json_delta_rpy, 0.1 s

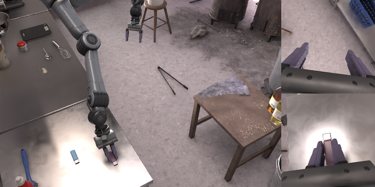R 638 -533 919, 52 -23 -82, -41 -91 0, 23. L 84 338 881, 15 -40 -90, -94 -34 0, 94. Base. Camera 1157 -952 1990, -44 55 -71, 80 60 -3

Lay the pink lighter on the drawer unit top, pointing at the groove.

{"right": {"position": {"x": -0.7, "y": -0.6, "z": 5.0}, "grip": 0.00}}
